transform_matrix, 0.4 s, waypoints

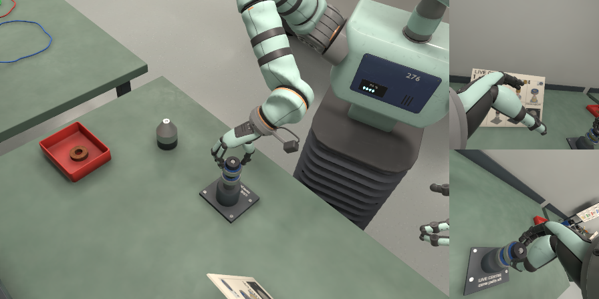R 486 -259 154, 0 0 -100, 52 -85 0, 37, tips 12 14 104, 21 64 106, 6 64 105. L 562 96 349, 0 -84 -55, -100 5 -8, 81, tips 13 10 103, 18 -89 104, 3 -89 105. Base. Camera 993 -79 806, -61 -25 -75, -46 88 8
right matrix: 0.853 0.521 -0.002 0.486 0.521 -0.853 -0.002 -0.259 -0.003 0.001 -1.000 0.154; gripper: 0.037; thumb: 0.012 0.014 0.104; index: 0.021 0.064 0.106; middle: 0.006 0.064 0.105
left matrix: -0.094 -0.996 -0.002 0.562 -0.543 0.053 -0.838 0.096 0.835 -0.078 -0.545 0.349; gripper: 0.081; thumb: 0.013 0.010 0.103; index: 0.018 -0.089 0.104; middle: 0.003 -0.089 0.105
base: 0.000 0.000 0.000

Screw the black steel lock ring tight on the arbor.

right matrix: 0.532 0.847 -0.002 0.487 0.847 -0.532 0.001 -0.259 0.000 -0.002 -1.000 0.154
left matrix: -0.094 -0.996 -0.002 0.563 -0.543 0.053 -0.838 0.096 0.834 -0.078 -0.545 0.349
